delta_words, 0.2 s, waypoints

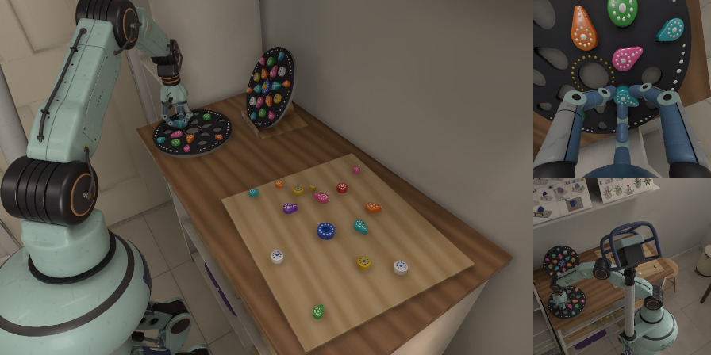R -338 685 1099, -1 100 -1, -87 0 50, 21, tips 0 -17 145, 17 10 145, -16 10 145. Base. Camera 721, -3 66 75, 100 5 0

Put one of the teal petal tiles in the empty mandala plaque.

R down 5 tipaway 0 close 14t500520489i473485481m527485482 B500500500
